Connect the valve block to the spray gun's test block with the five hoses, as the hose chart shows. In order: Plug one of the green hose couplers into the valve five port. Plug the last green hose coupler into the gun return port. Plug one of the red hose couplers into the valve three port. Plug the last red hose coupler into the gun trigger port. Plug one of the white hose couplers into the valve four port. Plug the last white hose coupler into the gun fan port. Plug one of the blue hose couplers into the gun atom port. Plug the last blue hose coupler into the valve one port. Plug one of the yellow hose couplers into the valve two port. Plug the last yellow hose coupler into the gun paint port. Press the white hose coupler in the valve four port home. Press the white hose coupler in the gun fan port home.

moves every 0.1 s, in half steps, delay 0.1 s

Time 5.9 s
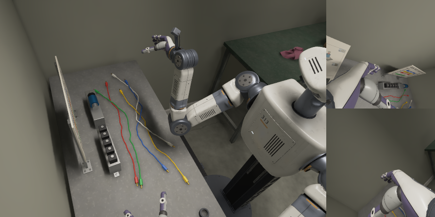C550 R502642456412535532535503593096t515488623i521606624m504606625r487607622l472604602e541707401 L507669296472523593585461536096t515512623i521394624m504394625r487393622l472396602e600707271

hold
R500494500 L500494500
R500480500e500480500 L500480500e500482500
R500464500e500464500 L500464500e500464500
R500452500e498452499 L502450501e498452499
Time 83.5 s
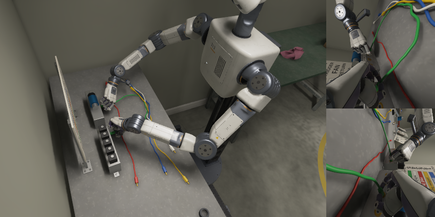C550 R440750453436571472539500408010t518529607i518562609m507545562r490543555l478542551e513693544 L462751410454586479541500409000t518464605i519448607m507455563r490458556l478458551e569708372

Ri499502499m500499506r500498506l501498505
R503502499503500495500i499501499m500501507r500498504l500499503
R510502503507498485500m500500506r500498507l501498505
R513502506510498480500m500500506l500500503
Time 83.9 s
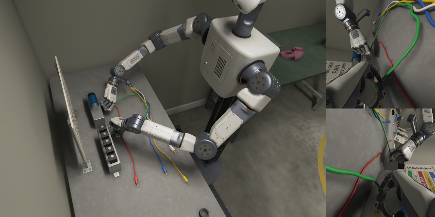C550 R440750453438573473539500408009t518530607i518564608m507545569r490541560l478540555e512692544 L462751410454586479541500409000t518464605i519448607m507455563r490458556l478458551e569708372

R516502505509496477500m500499504r500499505
R512502503507498481500l500500502
hold
R500502500502500497500l501499502
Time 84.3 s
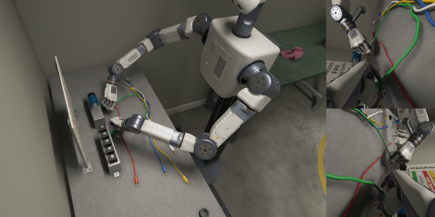C550 R444751454449582477541500409009t518530607i518564608m507544573r490540566l478540558e510690543 L462751410454586479541500409000t518464605i519448607m507455563r490458556l478458551e569708372

hold
Rm500500501
hold
R499500502
R498500503t500505499i501495500
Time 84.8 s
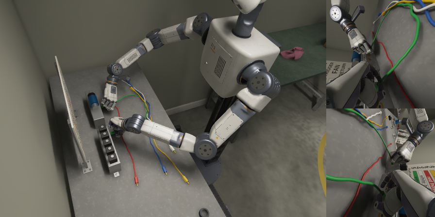C550 R444751454449583477541500409009t518530607i518564608m507543574r490540566l479539560e510690543 L462751410454586479541500409000t518464605i519448607m507455563r490458556l478458551e569708372

hold
Rt500504500i501495500
Rt500502500i500495500
Ri500495500
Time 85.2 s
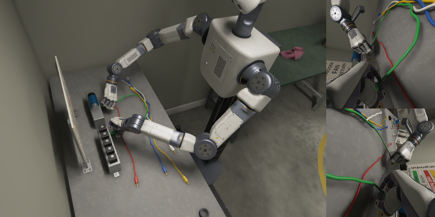C550 R444751454449583477541500409001t518535606i519558608m507544574r490540566l479539560e510690543 L462751410454586479541500409000t518464605i519448607m507455563r490458556l478458551e569708372

Rt500497500i500495500
Rt500496500
Rt500506497i501493496m500500499r500500499l500500499
Rt501514493i502489492m500500497r500500497l500500497
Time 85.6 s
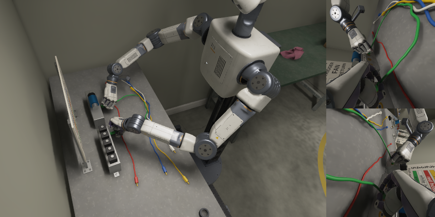C550 R444750454449583477541500409001t518533606i519554608m507543574r490540566l479539560e510690543 L462751410454586479541500409000t518464605i519448607m507455563r490458556l478458551e569708372

Rt502517491i503487490
Rt501513494i502489493m500500497r500500497
R498500496498500499500m500500497r500500497l501501498
R495498492497500498500m500500497l501501498
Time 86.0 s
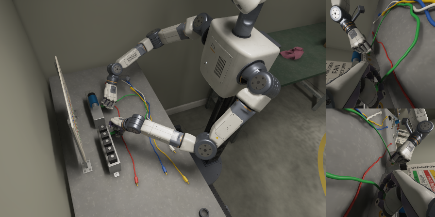C550 R444751454449583477541499409000t518537605i520554607m507544570r490540562l479539556e510690543 L462751410454586479541500409000t518464605i519448607m507455563r490458556l478458551e569708371

R490498494494500499500i502488493m500500497r500500497l501501498
R485498493492500498500t501514493i502486492m500500497r500500497l500500498
R481500493490500497500t502516491i503485490m500500497l500500498
R479498492492500498500t502517490i503483489m500500497r500501497l500500498
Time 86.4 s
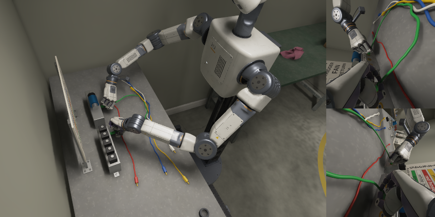C550 R443751454452583472541494409000t518537605i520553607m507544567r491540559l479540554e510691542 L462751410453586479541500409000t518464605i519448607m507455563r490458556l478458551e569708372

R477498491502500504500t502518490i503483488m500500497l500501498
R476496490514502508500
R476496490520502510500m500501498r499501499l500501499e475476492
R479498492518500509500
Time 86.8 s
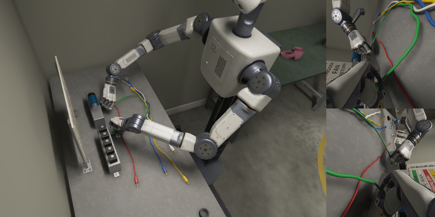C550 R442751453449583478541501409000t519537604i520553606m507544563r490541557l479541552e508690541 L462751410453586479541500409000t518464606i519448607m507455563r490458556l478458551e569708372

R483498494503500502500
R484498495489500495500i503483490r500502499
R490498497488502497500
R495498497496502500500
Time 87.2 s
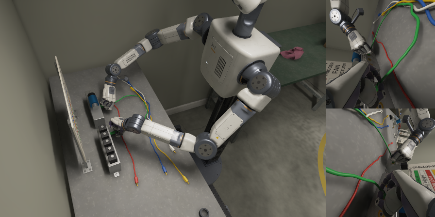C550 R442751453449583477541500409000t518537604i519553606m507545563r490543556l478542551e508690541 L462751410453586479541500409000t518464605i519448607m507455563r490458556l478458551e569708371

R495498497
hold
hold
R497498498t502516491i503485490m500500501r500500501 L497500498t502482490i504516489m500501501r500499500
R498498499t500509496i501493495m500499505r500498503l500500502 L498500499t501490495i502507494m500501505r500502502l501501503
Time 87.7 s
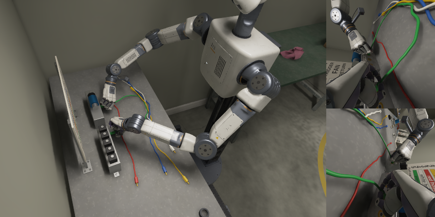C550 R442751453449583477541500409000t518537605i519553607m507545563r490543556l478542551e508689542 L462751410453586479541500409000t518464605i519448607m507455563r490458556l478458551e569708371

Rt500499500i500503499m499501507r500499505l501497505 Lt500499499i500496499m500501508r500502505l501503505
Rt500496502i499507501m499499510r500498506l500498504 Lt499502501i499492501m500500508r500502509l500502505
Ri499507501l500499503 L500500500t499503501i496491501m500500506l500501503
Rt499497502i499506501m500499504r500500502l500500502 Lm500500504l500500502
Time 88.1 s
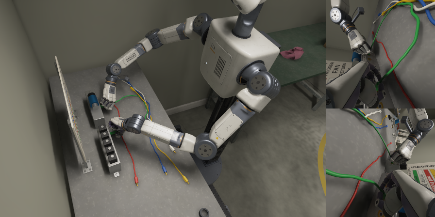C550 R442750453449583477541500409002t518534606i518559608m506543573r490541562l478539556e509689542 L462751410453586479541501409003t518466606i519441608m507456572r490460564l478461556e569708371

Rt499498501i500502500m500500502r500500502 L500500500t499502501i499498500r500500502
Rt499496500i500502500r500500502l500500502 L500498500t500503501i500498500l500500502
R502492501t500498500r500499503 L500490500t500502500i500499500
R503480502t500497500i499503500r500500502l500500502 L502480501t500503500i499497500l500500502
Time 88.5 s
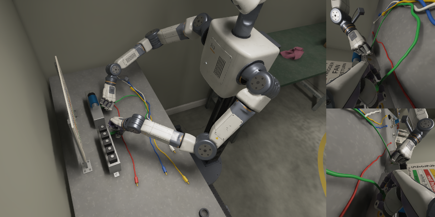C550 R442750453449583477541500409007t517531607i518562608m506543575r490540565l478539558e508689542 L462750410454586479541500409008t517469607i518437608m507456574r490460566l478461558e569708371

R503466502t500498500 L504466500l501500501
R505458503t500496500i499504500l501500501 L507460500t500504500i500496500
R505460515501504498500 L513462489498496499500i500497500
R504470528503512495500 L522470476500492496500t500502500
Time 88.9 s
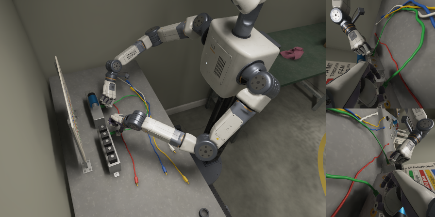C550 R443742455449583478539500408013t518527607i517567608m506543575r490541566l479539559e508685546 L464742409454586478543500410014t518473607i518433608m507456574r490460566l479461559e569707369

R500480538504522493500 L527478463501484494500
R497488543504532493500 L528486454502476492500
R495492544502536492500 L527494451502470492500
R493494542501538491500e508476529 L526496450502468492500
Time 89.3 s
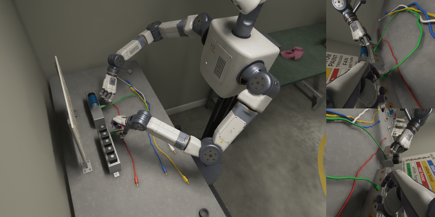C550 R442739463450586490521501402014t518527607i517567608m506543575r490541566l479539559e510681552 L470739401462588473556499417014t518473607i518433608m507456574r490460566l479461559e575708365

R493498542501538491500 L525498452504468493500
R492500540502538492500 L522498452503468495500
R493500538501538494500 L522500452503468495500
R493500538500538496500 L521500454502468497500
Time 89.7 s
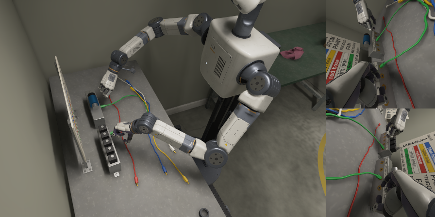C550 R441739472454589504494501400014t518527607i517567608m506543575r490541566l479539559e512678557 L475739391472591468573499432014t518473607i518433608m507456574r490460566l479461559e580710363

R492504540500538496500 L522504457500468496500
R493504538500538496500 L520504456499466497500
R492504537501540498500 L520504456498466499500
R492504537502540501500 L521504454497468501500
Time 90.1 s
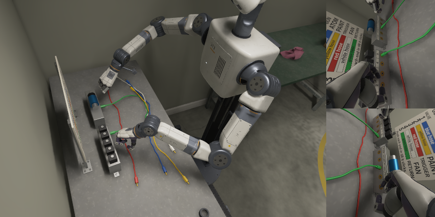C550 R439740481459590516467502406014t518527607i517567608m506543575r490541566l479539559e515679559 L480740381482591463587498451014t518473607i518433608m507456574r490460566l479461559e585713364

R493506535501540503500 L522504457496468502500
R493506535502538504500 L522506457493468503500
R493508535504538505500 L521508459492468502500
R492508537503538507500 L519508458492468502500
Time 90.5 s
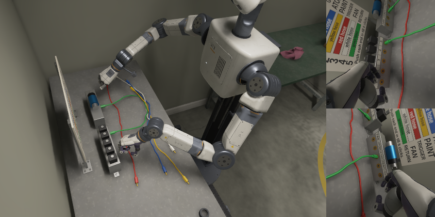C550 R438741490464588529439502420014t518527607i517567608m506543575r490541566l479539559e518682560 L485741371491589456597498475014t518473607i518433608m507456574r490460566l479461559e589715365

R492508537505538508500 L519508458491470504500
R493510535508538507500 L518510459489470503500
R494512534508538507500 L521512459487470502500
R493516535509538508500 L519514458486470501500
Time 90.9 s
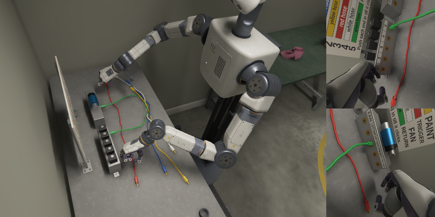C550 R436743497468586540422501437014t518527607i517567608m506543575r490541566l479539559e520687558 L489743363498586449600499494014t518473607i518433608m507456574r490460566l479461559e592717368

R493518535509536508500 L520518456486470501500
R493522535510536506500 L519522458486470501500
R492524533511536505500 L517524461488472500500
R493528526511532505500 L515526467489476498500
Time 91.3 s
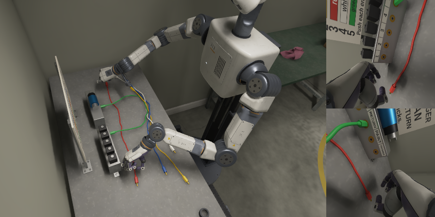C550 R435747505477581553409501460014t518527607i517567608m506543575r490541566l479539559e521694552 L493747354509581442599499515014t518473607i517433608m507456574r490460566l479461559e593718371

R494530517509524505500 L511530474491484499500
R498530511505514503500 L507532485495490501500
R500518504 L504520493497496501500
R501508503502502501500
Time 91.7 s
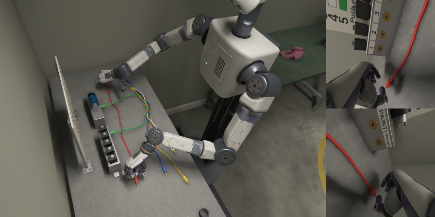C550 R435752508482579559404500471014t518527607i517567608m506543575r490541566l479539559e521698548 L495752350515579440597500524014t518473607i517433608m507456574r490460566l479461559e593719372

L500500500
hold
hold
R500512500507500500500e494500494 L502514501496500500500t500499500i500501500
R502524501511498502500 L503528499490500497500
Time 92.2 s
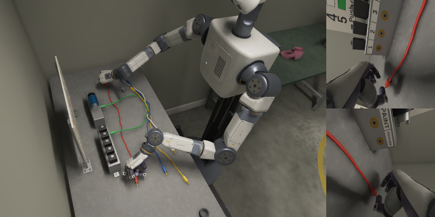C550 R435753508482578560404500471014t518527607i517567608m506543575r490541566l479539559e521698547 L495752350515578440597500524014t518473607i517433608m507456574r490460566l479461559e593719372

R502530501509498501500 L503534499492500498500
R500528500 L500528500
R500522500 L502522501
R500516500 L500516500
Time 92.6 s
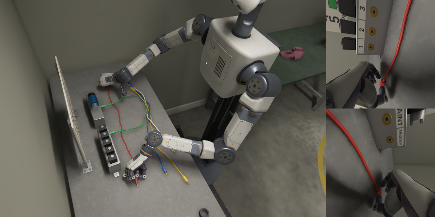C550 R435759508481575564404501470014t518527607i517567608m506543575r490541566l479539559e521700545 L496759350516576436597500524013t518473607i518434608m507456574r490460566l479461559e594720374

hold
R501506498
hold
Rt501505500i501495500 Lt500496500i500505500
hold
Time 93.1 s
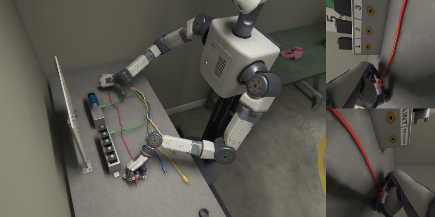C550 R435759508481575563404500470013t517527606i517567608m506543575r490541566l479539559e521700544 L496759350515576436597500524012t517472606i517434608m507456574r490460566l479461559e593720374

Li501505500
Ri500495500 Lt501498500i501505500
Ri500495500 Lt501498500i501505500
Rt500497500 Lt500502500i500505500
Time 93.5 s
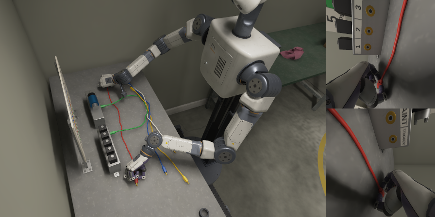C550 R435759508480575563404500470006t517532606i518562608m506543575r490541566l479539559e521700544 L495759350515576436597501524006t517468606i518439608m507456574r490460566l479461559e593720374

R502506501t500496500i501495500 Lt500499499i500503499
Rt500502499i500497499m500500499 Lt501491495i502509495m500500498r500500498l500500498
Rt501512496i502490495m500500497r500500498l500500498 Lt502482491i503514491m500500497r500500497
Rt502519491i503485490r500500497 Lt503482490i504516490m500500497l501500497
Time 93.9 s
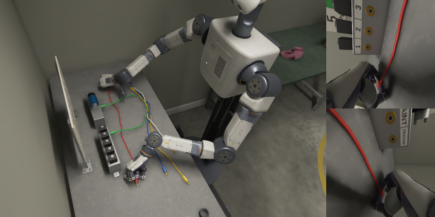C550 R434759508480575563404500470006t517530606i518559607m506543574r490541566l479539559e521700544 L495759350515576436597500524004t517467606i519441607m507456573r490460565l479461558e593720374

R502500501t502519490i503484489m500500497l501500497 L502500501t502481490i503518490m500500497r500500497
R500492500t502519490i503483489m500500497r500500497 L502492501m500500497r500500497l501499498
R500480500m500500497r500500497l501500498 L500478500t502482490m500500497l500500498
R500464500t502514493i502486492m500500497l500500498 L499462497t502485492i503514492m500500497r500500497l500500498
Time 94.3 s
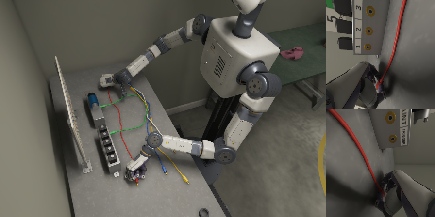C550 R435758508481575563404501470002t518534606i520559607m506543570r490540562l479539556e521699545 L496758350515576437597500524002t518466606i519442607m507456569r490460562l479460555e594720374

R500464500t501509495i501490495m500500497r500500497l500500498 L500464500t501490495i502510495m500500497l500500498
R500478500t501506497i502492497m500500497l500500498 L500480500t500492496i501507496m500500497r500499497l500499498
Rm500500497r500500497l500501498 L500496500m500500497r500499497l500499498
Rt500507496m500500497l500501498 Lm500500497l500499498
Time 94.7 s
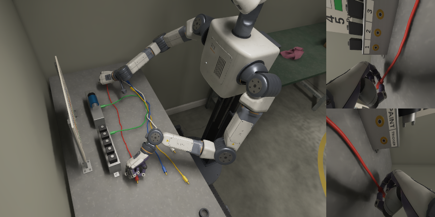C550 R435753508481575563405501470002t518534606i520558607m506543566r491540559l479540554e520698546 L496753350515576436597500523003t518467606i519442607m507456565r490460559l479460553e593719373

hold
R502498501i500492496m500501498r499501498l500501498 L502498501m500499498r499499499l500499499
R507488500496492500500 L509488508504506500500
R512478500492484498500 L518476516509514501500
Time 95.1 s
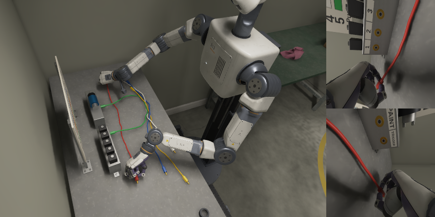C550 R435752508481575563405501470003t518534606i519558607m506544563r490541557l479541551e521697548 L496753350515576437597500523003t518467606i518442607m507455563r490459557l478459551e594720373

R516470500491476495500m500501499r500502499l500501500 L523468521513520501500r500498499
R518468497488468493500 L524468526516524500500
R518470494486466492500 L520470529519528500500t500491495i502509496
R517474492486466489500t500510495i502490495 L516472531520530498500
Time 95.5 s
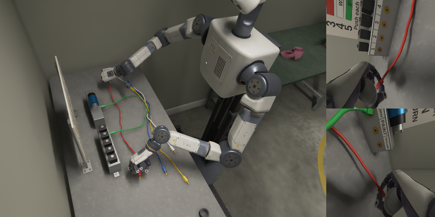C550 R438747507472580553412501452003t518534606i518558607m506545562r490543556l478542551e523689559 L500747355506582443600499508003t518467606i518442607m507455562r490457556l478458551e602719368

R516476489486464489500t500512494i502489494 L512474531520528498500t500489493i502510494
R517476487487464490500t500510495i502491495 L508476533520528498500t500489494i501510495
R517478484488464488500t500512493i502489494 L506480536520530498500t500492495i501508496
R516482482488464488500t501514492i503487493 L503482537518530497500
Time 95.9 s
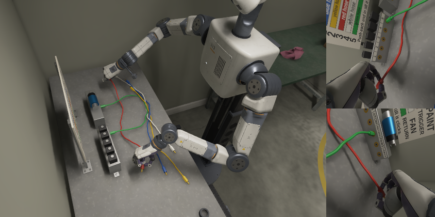C550 R441742504467586538427502432003t518534606i519558607m506545562r490543556l478542551e524679567 L502742362496589454599498487003t518466606i518442607m507455562r490457556l478458551e605717362

R514484481490464489500t501515491i503485491 L500484538516530496500
R514488478493464489500i503486492 L496486537515530495500t500490495i502510495
R511488474495464490500 L494490541513532494500t500492496i501508496
R512492472495464492500 L491492541510532495500
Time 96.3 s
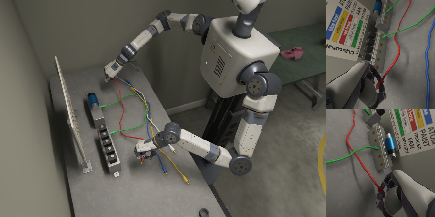C550 R444739499466591524447503415003t518534606i518558607m506545562r490543556l478542551e522671570 L501739371490593466594498465003t518467606i518442607m507455562r490457556l478458551e604714358

R509496473497462493500t500510495i502490495r500501499l500500499 L487494541508534495500
R506500471498462496500t500507496i501493496 L483498543507534497500
R504502467497462498500t500509495i502491495 L481502542503534499500
R503506469498462499500t500512494i502489494 L477504542501534503500t500491495
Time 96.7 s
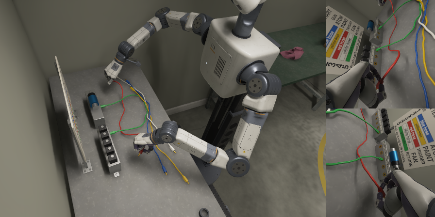C550 R446738493464592513472503404003t518534606i518558607m506545562r490543555l478542550e520670568 L498738380485595474583497444003t518467606i518442608m507455562r490457556l478458551e599712356

R498508468499462502500t501513492i503487492r499500501l500500501 L474506538500534504500t500489493i502510494
R495510469500462504500t501515491i503485491 L471510536497534505500t501487492i503512493
R494514471499462506500t502517490i504484490 L469514532495534509500t501485491i503514492
R492516471498462508500t502518489i504483489 L466516529494532510500t502483490i502516490
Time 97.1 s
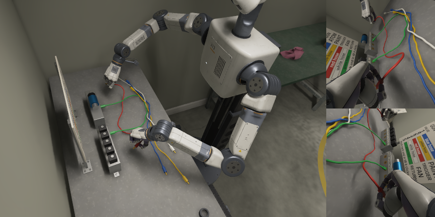C550 R445740486460592502499502400003t518534606i519558607m506545562r489543556l478542551e517673564 L492739388476594476566498425002t517466606i523443607m507455562r490457556l478458551e593711356

R488518474497462510500 L465518523494530513500t503482490i498516490
R487520476497462512500e486524473 L464522518493530515500i502517489
R484520476496464514500 L460524511492528516500
R480520479494468513500 L459526506495526516500t503482489
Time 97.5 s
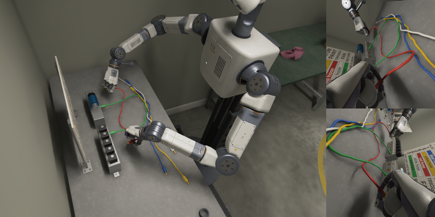C550 R443744480455588489525501403003t518534606i518558607m506545562r489543556l477542551e514679558 L484743393462590479548499412002t517466606i518442608m507455562r490457556l478458551e588709356

R479522480494476513500t501516490i503485491 L460526501495516516500
R477524484494486513500t500514491i503486492r500500499 L463528496493506515500
R478522486495494511500t500510494i502490495l501500499 L469524493495500511500
R478520489498498508500t499507496i501493497 L476518493499500506500
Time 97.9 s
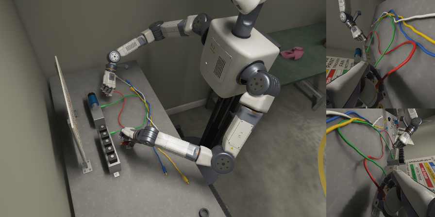C550 R437749475449583477540500408003t518534606i518558607m506545562r489543556l478542551e513685552 L475749392451584478540500408002t518466606i518442607m507455562r490457556l478458551e584709358

R486512492 L486510496t502486492i503514492
R495504497499500502500i501492496 L495504497499500502500t501491495i502510495r500499499l500499499
L501500498t501493496i502508496
hold
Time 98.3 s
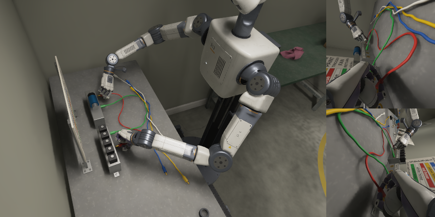C550 R436750474448582477540500408003t518534606i518558607m506545562r490543555l478542550e512686550 L473751391449583478540500408003t518466606i519442608m507455562r490456555l478458550e583709359

hold
hold
hold
hold
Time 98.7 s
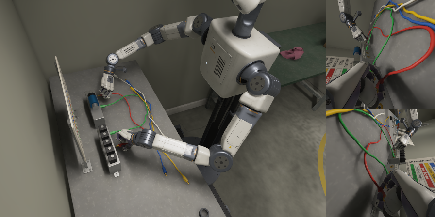C550 R436750474447582477540500408003t518534606i518558607m506545562r490543555l478542550e512686550 L473751391449583478540500408003t518466606i520442608m507455562r490456555l478457550e583709359

R500500500
hold
hold
R498500499502498497500 L497500501501496498500
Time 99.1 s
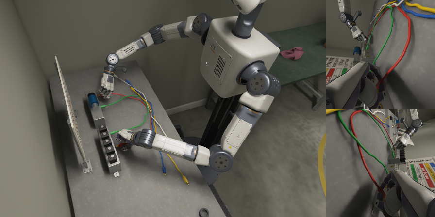C550 R436750474447582477540500408003t518534606i518558607m506545562r490543555l478542550e512686550 L473751391449583478540500408003t518466606i520442608m507455562r490456555l478457550e583709359

R497498498504496493500 L496500500502492497500
R495500497506494490500 L494500499502490497500
R494500499506494490500 L495498497502492497500
R493500496 L494498499501494498500
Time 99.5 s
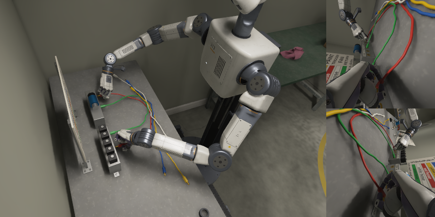C550 R435750474453586478543500410003t518534606i518558607m506545562r490543555l478542550e510686547 L472751391453585477545500411003t518466606i520442608m507455562r490456555l478457550e582709360

R493500496 L492498498
R493500496 L492500498
R492498498 L493498496
R490498497498500499500 L493498496503500499500
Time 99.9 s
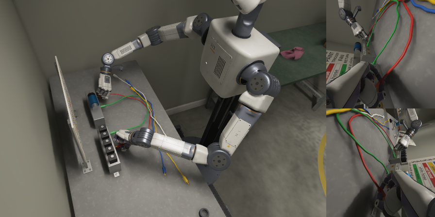C550 R434750473454586478544500410003t518534606i518558607m506545562r490543555l478542550e508686545 L471750390453585476546500411003t518466606i520442608m507455562r490456555l478457550e581709360

R490500497497500498500 L491500495504500500500
R489500495495500497500 L488500493505500503500
R486500496494500499500t500509495i502490495l500500501 L486500492505500503500t501490495i501510495r500501501l500501501
R486500496505500503500t500511494i502489494 L486500492494500499500t500488494i501511494m500500501
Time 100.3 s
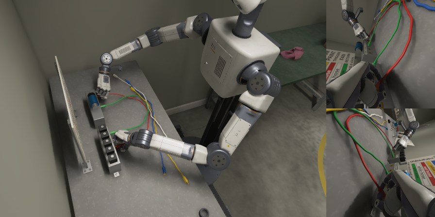C550 R432750472456586475544497410003t518534606i518558607m506545562r490543555l478542550e507687543 L470750390452585479546504411003t519466606i520442607m507455562r490456555l478458550e580709360

R486500496515500507500t500513492i503487492 L487500490485500493500t500486493i501513493
R484500495505502503500t500515491i503485491 L487500490495500497500t501484491i502515491
R489500498492502498500t501517490i504484490 L491500492510500503500t501483490i502516489l501500500
R496500500i504483489 L495500497507500504500t501482489i500516489
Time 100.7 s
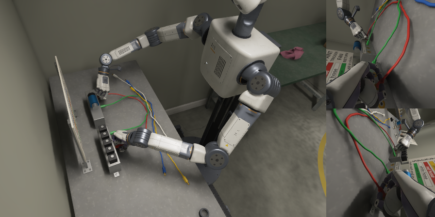C550 R431750472454586478544500410003t518534606i519558607m506545562r490543555l478542551e507687542 L469750390453585477545501411002t519466606i520442607m507455563r490457556l478458551e579708360

R500500500500500500500 L499500497497498501500
Lt502482490
Rt500516491i503484490l501500500
Rt500513493i503487492
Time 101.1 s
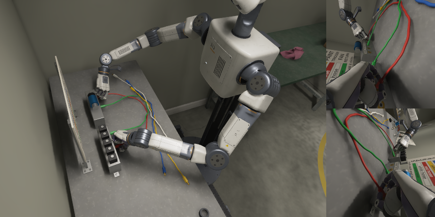C550 R431750472454586478544500410003t518534606i519558607m506545562r490543555l478542551e507687543 L469750390453585476546500411002t519466606i518442607m507455563r490457556l478458551e579708360

Rt500512494i503488493
Rt499507496i501492496l500500499
Rt500504498i500496498 Lt501491495i502509495
Rt499500500i495500500l500500501 L498500496500500500500t500499500i500501500
